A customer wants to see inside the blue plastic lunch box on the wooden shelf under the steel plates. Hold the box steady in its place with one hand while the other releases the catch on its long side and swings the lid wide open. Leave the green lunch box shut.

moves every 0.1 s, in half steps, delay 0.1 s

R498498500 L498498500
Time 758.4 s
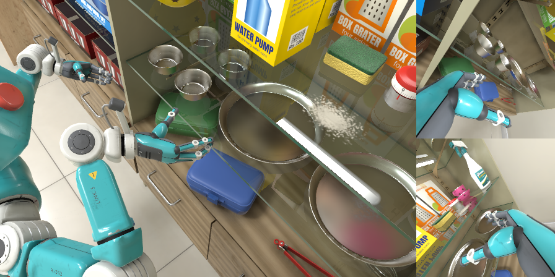C553 R500609334569506573572513431063t510492581i514569582m503570583r492570580l481569568e475632280 L440654407575497433439457434064t510508581i514431582m503430583r492430580l481431568e376690399

R498502500e517524524 L498504500e487496505
R498514500e534558550 L498514500e465494513
R500522500e528558541 L500520500e456492517
R500514498e511530517 L498514498e460486516
R497502495 Le474482509
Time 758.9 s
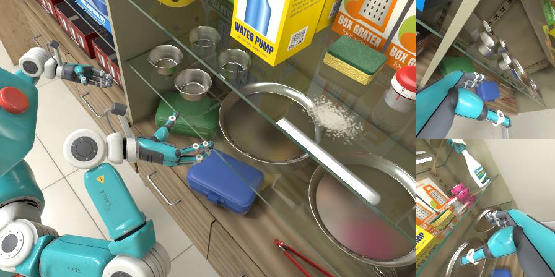C553 R500612334569507572571513431063t510492581i514569582m503570583r492570580l481569568e480641286 L441658408575497433439456434064t510508581i514431582m503430583r492430580l481431568e367688402

hold
hold
hold
R498498500 L498498500
R503510505492498498500t500512501i500488501m500488500r500488500l500491504 L507506497508500502500t500495501i500503501m500501500r500503500l500502501
R514532513478492497500 L522520492521502506500t500482503i500509503m500505501
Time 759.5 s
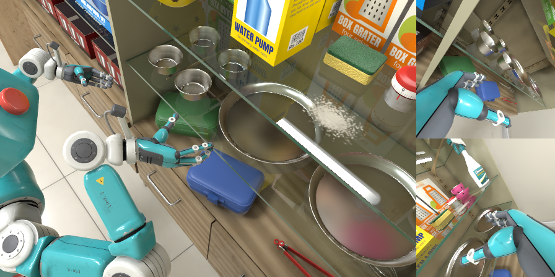C553 R500612334568507573572512431063t510493581i514569582m503569583r492570580l481568568e480641286 L440658407575498433439457433064t510507581i514431582m503430583r492430580l481431568e366686402

R523548519470488496500t500512500i500489500m500488500r500489500l500491503 L533532489531502509500t500491502i500505501m500504500r500502500
R524552521468488495500t500509500i500491500m500488500r500489500l500491501 L539536488533502509500t500504499i500499500m500501500
R524556523466488495500t500511500i500490500m500489500r500489500 L541538488533502509500
R523558525467486493500t500508499i500498499m500498499r500494500l500494500 L543540489535502507500
R521560525468486489500t502524493i500489497m500494498r500496500l500495500 L543540489536502505500
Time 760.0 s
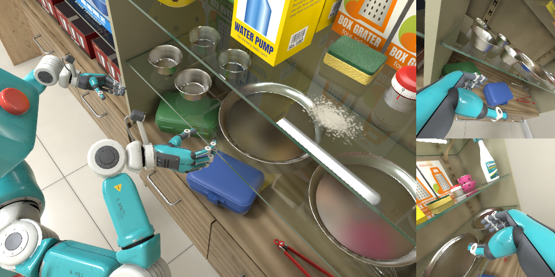C553 R506626340561525575578491439028t510512583i514550583m503549583r492550581l481553572e480648282 L451668405572522435441472425061t510504582i514433583m503433583r492433580l481433569e372686404

R518564522468486487500t500506499i500494499m500497500 L544538487534502505500
R514566519470484488500t502517494i500487497m500493499 L544540485534502503500
R511568517472484486500t499490503i500503501m500500501 L546540483535502501500
R505570513473484484500 L547538481535502501500
R500570510471484482500 L545538481535502501500
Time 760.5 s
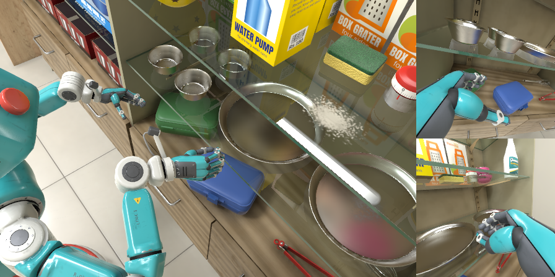C553 R511645346555539574583466456010t511524580i514542582m503545582r492547581l481549572e478655277 L463679401570544444439496421063t510505582i514433583m503433583r492433580l481433569e382691402

R494570507473484482500 L543536480535502499500
R491572504473484482500 L541536478535502499500
R489574502473484482500 L539536478535502499500
R489574504475482481500 L537536477535502499500
R491574504475482481500e496512497 L534536476535502499500
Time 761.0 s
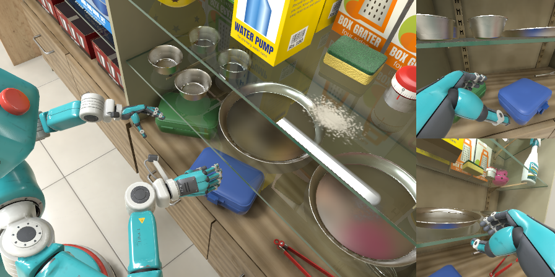C553 R509665347551549571580443481021t510515582i514547582m503547583r492547581l481549572e476661273 L475690396569560460438522425063t510505582i514433583m503433583r492433580l481433569e391695396

R493574505475484481500 L532536474535502499500
R497574505476484479500 L528536473533504499500
R498574508476482479500 L526536473533504499500
R498572508476482479500 L524536474535502501500
R496572507476482479500 L520536474534502503500
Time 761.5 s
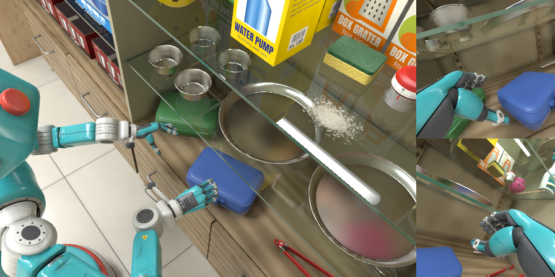C553 R508686349550555567569428508022t510515582i514547582m503547583r492547581l481549572e475665273 L484701390569570479436544437063t510505582i514433583m503433583r492433580l481433569e397700388

R496572507476482479500 L518536471534504503500
R496572507476482479500 L516536471534504503500
R494572507475482481500 L514538472534504505500
R495572505475482481500 L510538471534504505500
R495562505479484481500 L507534475530502504500
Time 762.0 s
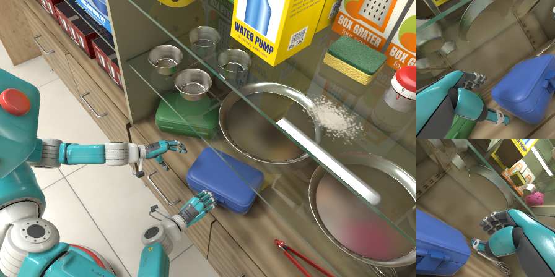C553 R508706351550560563550421535022t510515582i514547582m503547583r492547581l481549572e476673278 L489711383565576500432559456063t510505582i514433583m503433583r492433580l481433569e401703380

R495546503484488487500e505516524 L506528479523502505500
R495528503489492492500 L503516486516502503500
R498510502 L499506496
hold
hold
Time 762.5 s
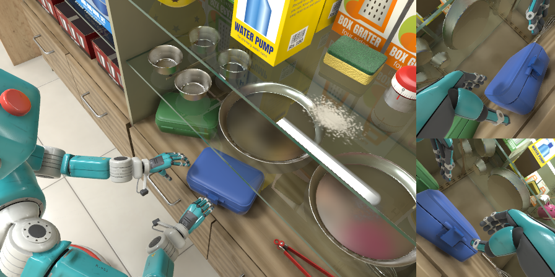C553 R507715351550562560540421547022t510515582i514547582m503547583r492547581l481549572e476675281 L490717379563577511430563467063t510505582i514433583m503433583r492433580l481433569e402704376

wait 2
R498496500500500498500 L498496500
L496496501
L496496501
hold
L498498500
hold
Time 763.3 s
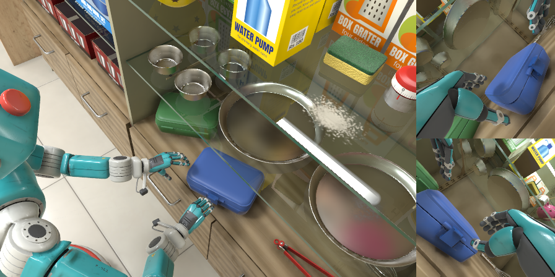C553 R507715351551561561539421547022t510515582i514547582m503547583r492547581l481549572e476675281 L490716379563577511430563467063t510505582i514433583m503433583r492433580l481433569e402704377

R502502509 L507504504500504500500
R509508526 L527512510500512500500
R515516538 L538520512500518500500
R516522540 L542522513500518500500
R511522533 L534520511500512500500
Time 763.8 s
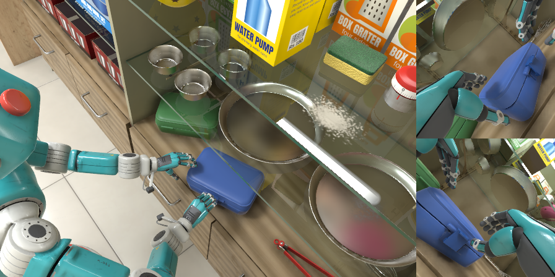C553 R511719358551561561539421547022t510515582i514547582m503547583r492547581l481549572e477679288 L498720382564577504426563475063t510505582i514433583m503433583r492433580l481433569e409700379

R508518520 L523516507
R502512511 L512514502500502498500
R499504504 L504518499
L498516498
L496508497500500502500
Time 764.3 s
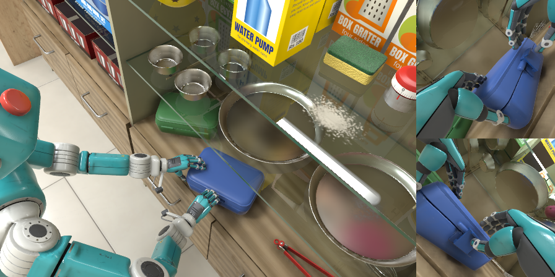C553 R512722361551561561539421547022t510515582i514547582m503547583r492547581l481549572e477681292 L502725382565576503427564477064t510505582i514432583m503430582r492431580l481433569e414698374

Li500501500
Lm500504501
Lm500505501r500503501
R498502502 L500502502499500494500i500502501r500504501
R500510502 L502508502500500482500m500506501
R502516502 L500514502501500476500i500502500m500505501
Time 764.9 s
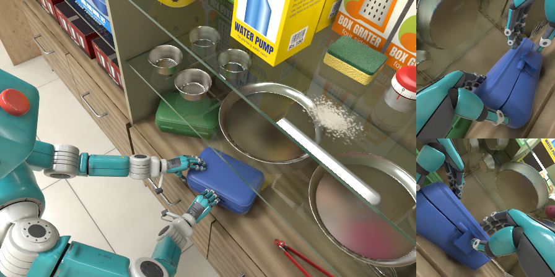C553 R512723361551561561539421547022t510515582i514547582m503547583r492547581l481549572e477682293 L502725383568573503429567477064t510505582i514433583m503431582r492432580l481433569e416698369

R500516502 L496518497501502478500r500503501
R498516502 L496512497500500482500m500506501e544448524
R497512495 L495504495498498489500i500505501m500509501r500507502e533456529
R494510491 L495500497498498498500m500510502r500508502
R492510488 L495500497498500500500i500506502m500511502r501509502
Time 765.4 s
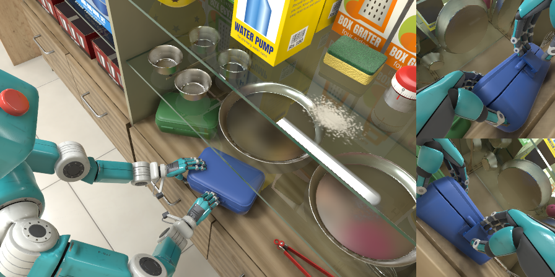C553 R512727361551561561539421547024t510515582i514549583m503550583r492548581l481549572e475684294 L503727382580560503442578477064t509507581i514431582m502429582r491428579l481433568e424689370

R492512488i500496500m500495499 L494500499t501498501r501509502
R492514488m500492499r500497499 Lt501497501m501511501r501510502
R492516488i499491500m500489498r501495499 Lt501496501i500505502m501512501
R490518488i499488499m500486497r501494498 Lr501510502
R490518488497500504500i499484498m500482496r500498500 Lt501496501i499505501m501512501r501511502
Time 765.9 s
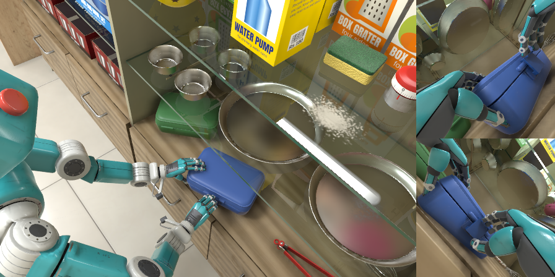C553 R510729359551560561538420546033t510515582i514558584m503559585r492547580l481549572e475685293 L503726382581559503443579477064t509507581i514432583m503430582r492430580l481433569e424689370

R495504487488500510500i499482497m500480495r500501500 Lt501496501i499505501
R502486492478500518500i500484497m501483495 Lt501496501m501512500
R501478496483500515500i500497499m500500501r500501500 L496502499500500502500r501510502
R497486495i501505502m500507503 L494502499r500511502
R498496498498500502500i501507502 L494502499500500502500t501495502m500512501
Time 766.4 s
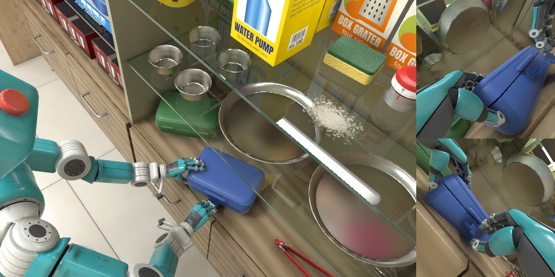C553 R510728356545571554545429554015t510515582i513540581m503541581r492547580l481549572e476681288 L503726382581559503443579477064t510507581i514433583m503432582r492431580l481433569e424689370

Ri500505501 Lt501494502
Ri500503500m500502500 Lm500512501
Rt506503500i500506500m500503501
Rt524514496i501520499m500513503r499506501l500501500 Lt500493502r500511501
Rt533527487i503537491m500529501r499516501l498507500 Li500504502
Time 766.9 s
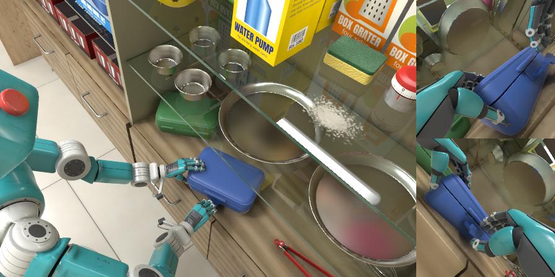C553 R510728356545571554546430555022t514517583i514550583m503548583r492548580l481549572e476681288 L503726382581559503443579478064t510507582i513433583m503432583r492431580l481433569e423689370

Rt527538476i503539483m500546488r497537493l495520495
Rt505541470i502525485m500538484r498536488l494525489 Li501504501
Rt493530477m500521487r498529484l495521487 Lt500492502m500513501r501511501
Rt492514488i501505495m500507494l497513489
Rt494505497i501503496m500505495 Lr501511502
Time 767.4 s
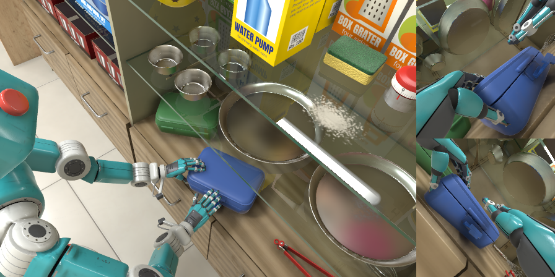C553 R510728355545571554546430555018t541566550i517592567m503597571r489592568l475576561e476681288 L503726382581558503443579478064t510507582i514434583m502432583r492432580l481433569e424689370

Rr500502498l499503497 L494504501t500494502i501500500m500510501r501509502l500498499
R499498496495500503500i500501499m500502498 L494506507499502512500i500499500r501508503e482524486
R501498488490498508500r500501499 L493496505500502518500m500510501e460552467
R501498484488498510500 L491482506500496518500t499495501i499500500m500510501r500509502
R499498484488498510500m500501499 L491476502498496518500t499498500
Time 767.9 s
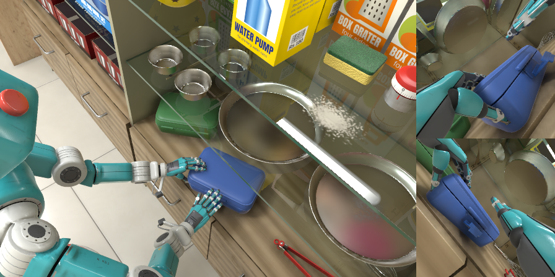C553 R510728354542575551548434558020t537569549i518595564m503602567r488596564l474581556e477679286 L502726382576564502437575479062t511504583i514432583m503432583r493432581l481431568e417697365

R501498486488498510500 L492464500499498514500i500498499r500506501
R501500486488498510500r500499500 L480472496499498512500t499500500m500503500r499501500
R503502486488498510500 L471486494498498512500t500501500m500494500r499494499e476484577
R503504486488500510500 L469492493497500514500t500504499m500491499r499492498e483478564
R501514486485500511500 L474496488498500512500m500492499r500493498
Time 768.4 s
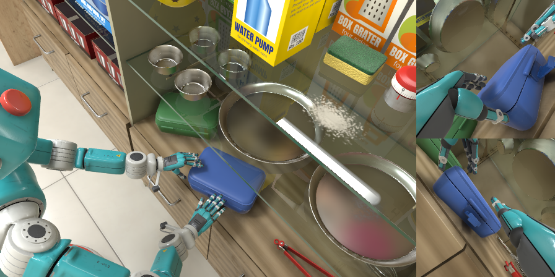C553 R511729350534584542553446566020t537569549i518595564m503602566r488595564l474581556e478675284 L498721382567574503429566476060t510504582i514433583m503437584r492435582l481431568e409696384

R495530483483500515500 L483498476499498504500t500503499m500495499r500496499
R494538489483500515500r500500501 L487498465500496498500
R496536497486500509500 L487500463501498496500
R500526508491500504500r500501500 L485502464501500496500
R505514517 L485502466501500496500
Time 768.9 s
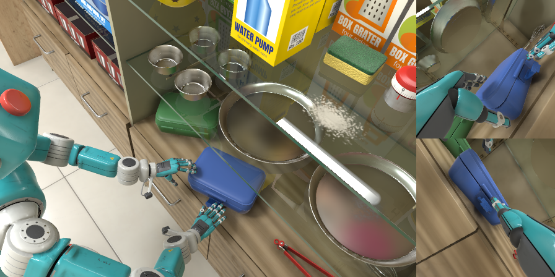C553 R510737347524592530558462572020t537569549i518595564m503602566r488595565l474581556e478676287 L494721375566575504428565475064t509508581i514433583m503430583r492430580l481431568e406700382

R504504519500500502500 L488506469501500496500
R503500515r500501499 L491512467501500494500
R502490511 L493516476
R499476506 L499516485499500496500
R499466504e510474502 L499514494
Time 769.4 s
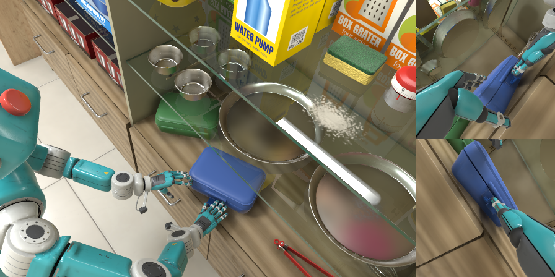C553 R512738351523593529558463572020t537569549i518595564m502602567r488597563l474581556e479676290 L492724367569573505430567475064t509508581i514433583m503430583r492430580l481431568e405703375

R499462504m501500500e510470500
R501462504e508474500
R501466506
R501476504m500500499
hold
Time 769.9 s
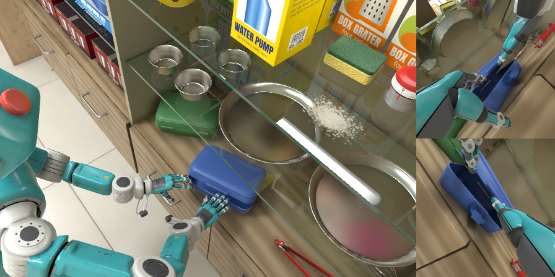C553 R512729352523593529558463572019t537569549i518595564m503601568r488597563l474581556e481669289 L493725367569572504431568475064t509508581i514433583m503430583r492430580l481431568e405703374

hold
R498496500 L502498502t500499500i500499499m500501500r500501500l500501500
R498492502m500500499 L514504513t500485501i500509500m500512500r500512500l500509504
R499486504 L526510524i500509500
R499484504 L525512526500502500500t500487500i500509499m500512500r500511500l500509503e537478500
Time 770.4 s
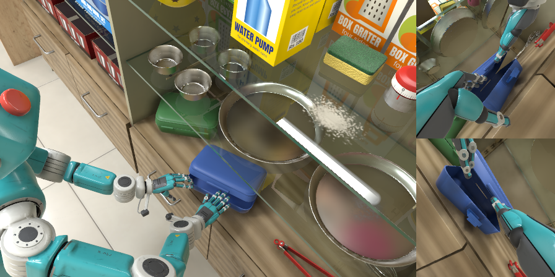C553 R513727352523593529558463572019t537569549i518595564m503600568r488597563l474581556e481668289 L495726369569572504431568475053t509500582i514438584m503437583r492437581l481436570e408702373

R501482506m500501499 L518512520t500496500i500508499m500507500r500507500l501509501e536476505
R501480506m500502499 L508514512t500495500i500504500m500505500e526484501
R502476509500500498500 L499516504t500498500r500505500l500504500e515492497
R507466516503500496500 L494510499t501486498i500504500m500502500e509496498
R511458525508500493500 Lt503474492i500512498m500506499r500504500l500503500
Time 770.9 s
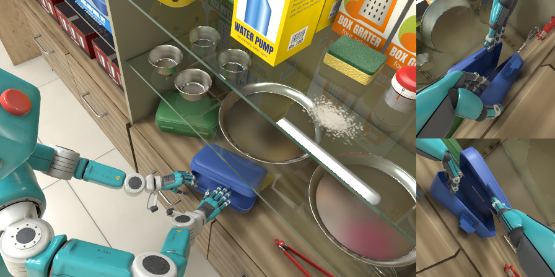C553 R514722354524592530558462572019t537569549i518595564m503601567r488597563l474581556e482665290 L499731372569572504431568475035t510490582i514446583m503445583r492447580l482447572e413699373

R517454534510500492500 L496498499t504465483i499521495m500511497
R522454541510500492500 Lt499510502i500503500m500504500r500500499l500499500
R525458548510500492500 Li500502500m500503500r500499500l500498500
R526462552510500490500 Lt498525508
R529468555512500490500 Lm501504500
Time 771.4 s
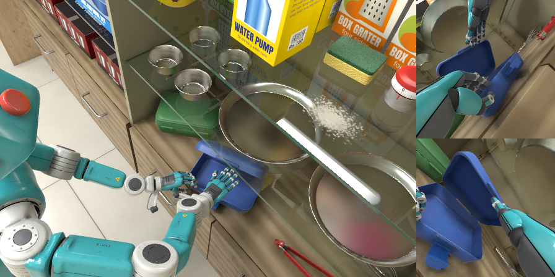C553 R520711365530588537555452568019t537569549i518595564m503601567r488597563l473581556e483663297 L499731372570572504431568475026t510482582i514447583m502447583r492449580l482448572e413699374

R531474558512500490500 Li499504500
R532480562510498490500 Lm501505500
R532486564510498492500 Li499505500
R527490555510500492500 Li499506500m501506499
R520498539508502493500m500500501
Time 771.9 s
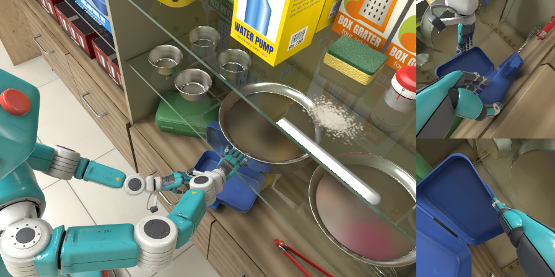C553 R529706382536581547550441564020t537569549i518595564m503602567r488597563l473581556e480671314 L499731372570572504431568475032t510489582i514447583m503447584r492449580l482447572e413699374

R508504518 Li499506499m500506498
Li499507499m500507498
hold
Li499507499
Li499508499m501507498
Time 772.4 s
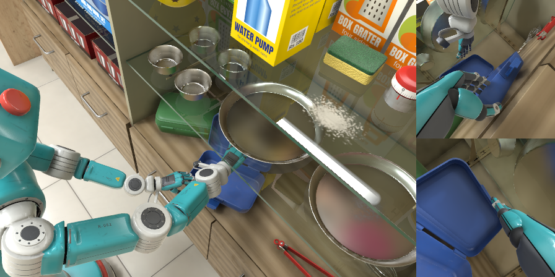C553 R532707386538579548549438562019t537569549i518595564m503601568r488597563l473581556e478674318 L499731372570572504431568475032t510489582i514447583m502448583r492449580l482447572e413699373

hold
R487494483 L496498499t500510500i498497500m501496499r500490500l500491499
R472500457503500496500 L498494500i498496500m501494499
R458506438505500497500 L500488502i498494500m501493499l500493499
R450510426505500497500 L500474502i499494500m501495500e501494515
R447510419505500497500 L494462501i501496500m500497501e493496525
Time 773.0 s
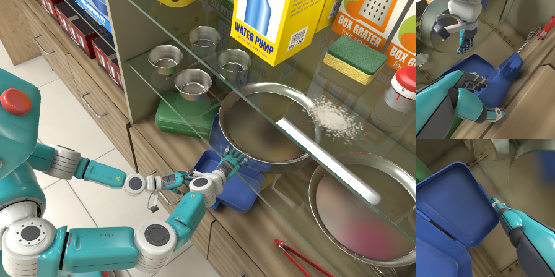C553 R526708376540577550548436560019t537569549i518595564m503601568r488597563l473581556e481674301 L499730373569572504431568475046t510498582i512443583m503442582r492439580l482438571e413698375

R445510419507498495500 L465456499m499498501e465506540
R447512419507498495500 L435458497e442512551
R450514418505500495500 L416466493499500504500i501499500e431514547
R451514420505500497500 L416472491499500504500
R459512432505500497500 L428478493501500504500
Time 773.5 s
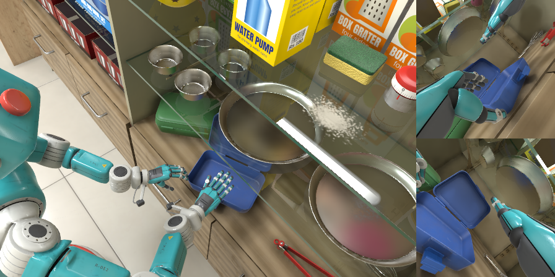C553 R513711354543572554545431557019t537569549i518595564m503601568r488597563l473581556e475674278 L486720372568573504430566475050t510499582i514439583m502439583r492439580l482438571e397701386

R470510449503500496500 L446484495
R481506472 L470492498
R492502490 L488496499
hold
hold
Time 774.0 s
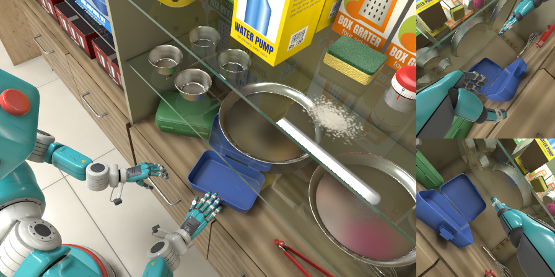C553 R508713345544571555544429555019t537569549i518595564m503601568r488597563l473581556e473673272 L476718371567574504429565475050t510499582i514439583m502439583r492439580l482438571e391701389

hold
hold
hold
hold
hold
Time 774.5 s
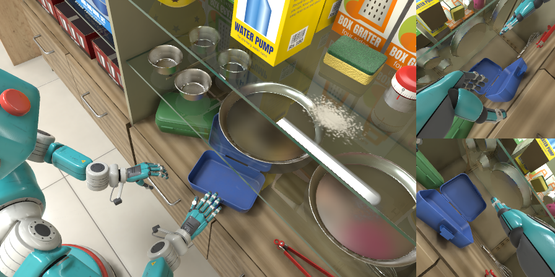C553 R508713345544571555544429555019t537569549i518595564m503601568r488597563l473581556e473673272 L476718371567574504429566475050t510499582i514439583m502439583r492439580l482438571e392701389

hold
hold
hold
hold
hold
